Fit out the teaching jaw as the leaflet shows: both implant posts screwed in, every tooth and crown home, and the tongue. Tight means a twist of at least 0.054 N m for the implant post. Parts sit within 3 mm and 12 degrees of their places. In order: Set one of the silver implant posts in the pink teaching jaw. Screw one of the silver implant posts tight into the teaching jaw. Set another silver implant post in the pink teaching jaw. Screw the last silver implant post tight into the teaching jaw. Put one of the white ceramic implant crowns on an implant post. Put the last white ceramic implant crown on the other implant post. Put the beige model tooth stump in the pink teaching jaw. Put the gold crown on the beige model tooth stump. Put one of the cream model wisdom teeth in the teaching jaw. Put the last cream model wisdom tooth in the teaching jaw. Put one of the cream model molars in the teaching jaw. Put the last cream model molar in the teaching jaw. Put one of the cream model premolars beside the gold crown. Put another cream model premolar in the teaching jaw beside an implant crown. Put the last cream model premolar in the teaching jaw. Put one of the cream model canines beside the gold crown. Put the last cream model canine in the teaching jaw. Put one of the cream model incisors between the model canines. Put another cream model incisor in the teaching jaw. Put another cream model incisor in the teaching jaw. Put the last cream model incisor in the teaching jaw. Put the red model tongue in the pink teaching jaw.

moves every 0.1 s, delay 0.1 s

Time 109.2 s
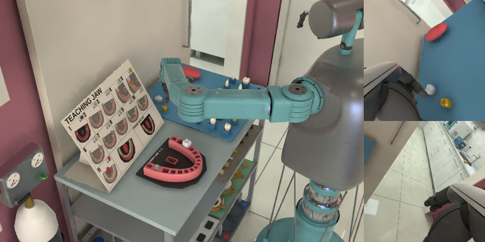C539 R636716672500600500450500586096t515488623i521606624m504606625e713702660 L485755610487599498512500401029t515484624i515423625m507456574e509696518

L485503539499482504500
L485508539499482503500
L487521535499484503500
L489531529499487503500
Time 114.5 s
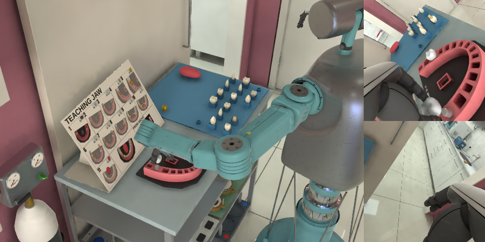C539 R636716672500600500450500586096t515488623i521606624m504606625e713702660 L480759522482598507462500407015t515475625i515435626m507455566e534698459

L500500500
L500501500
L499504501500501500500
L499507502499502500500
L499512502
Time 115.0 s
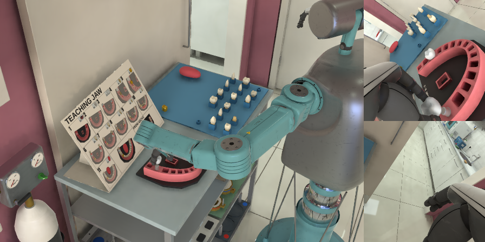C539 R636716672500600500450500586096t515488623i521606624m504606625e713702660 L480760522482598507462500407015t515475625i515434626m507455566e533698459

L499515501
L500515500
L500513500
L500510500
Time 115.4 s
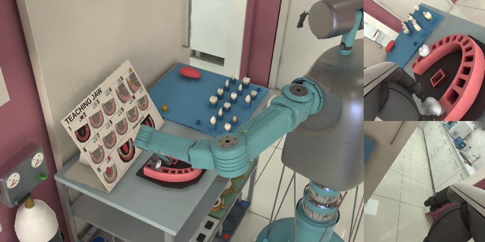C539 R636716672500600500450500586096t515488623i521606624m504606625e713702660 L479765523482598506461499408015t515475625i515434626m507455566e532698461

L500507500
hold
hold
hold
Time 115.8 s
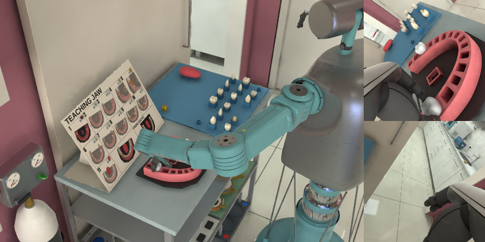C539 R636716672500600500450500586096t515488623i521606624m504606625e713702660 L479768523482598507461499408015t515475625i515434626m507455566e531698462

L500502500t500496499i501504499
Lt500501500i500501500
Li500499500
Lt500502500i500498500
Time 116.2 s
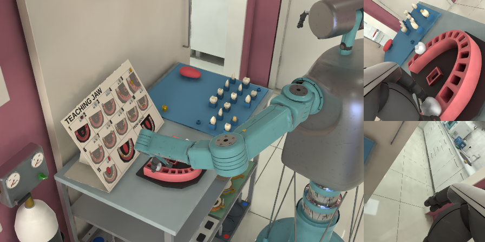C539 R636716672500600500450500586096t515488623i521606624m504606625e713702660 L479768523482598507461499408016t515476625i515434626m507455566e531698462

L500500500t500502500i500497500
L500496500t500503500i500497500
L500485500t500504500i500494500m500501503
L501475501501500500500t500502500m500501505
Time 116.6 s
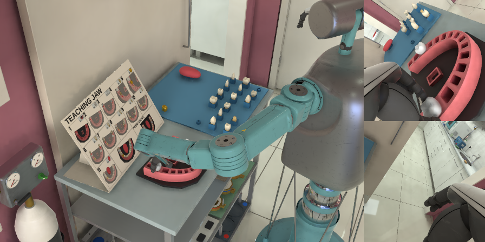C539 R636716672500600500450500586096t515488623i521606624m504606625e713702660 L479767523482598506461499408020t515478625i515431626m507455566e531698462

L506472509501496499500i500497500m499500506
L511474518500491498500m499500505
L515483525500488498500t500499500m500500504
L518492530500486498500m500500502
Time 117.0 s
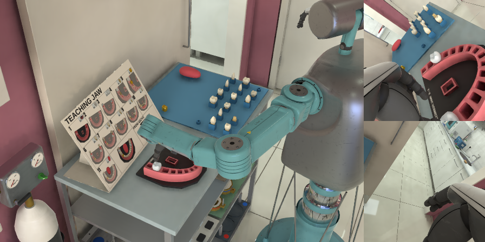C539 R636716672500600500450500586096t515488623i521606624m504606625e713702660 L483756528483598505469500405023t515480625i515427626m506456572e534698459

L521498534500484498500m500500501e501501499
L524499537500482497500e498500501
L525499539500481497500e494499504
L525499539501480497500e490498509
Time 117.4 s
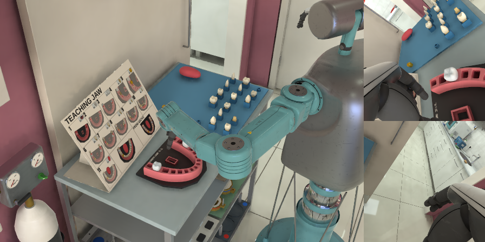C539 R636716672500600500450500586096t515488623i521606624m504606625e712702660 L492755542485599501492500400023t515479625i515427626m506456574e534698459

L525500539501480497500
L525500540501480497500
L525500540501480498500
L526500539501480498500
